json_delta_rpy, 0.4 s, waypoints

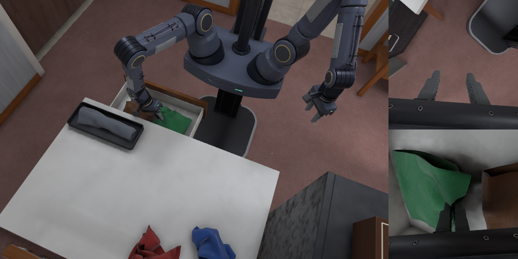R 319 -280 684, 0 50 -87, 0 -87 -50, 5. L 244 364 1023, 0 0 -100, -82 -57 -1, 45. Base. Camera 959 98 1940, -45 -13 -88, -36 93 5

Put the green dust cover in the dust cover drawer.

{"right": {"position": {"x": 0.4, "y": -2.4, "z": -3.2}, "rotation": {"roll": 1.0, "pitch": 0.1, "yaw": 0.0}, "grip": 0.18}, "left": {"position": {"x": 0.0, "y": -0.2, "z": 0.0}}, "base": {"forward": 0.1, "left": 0.0, "turn_left": 0.0}}
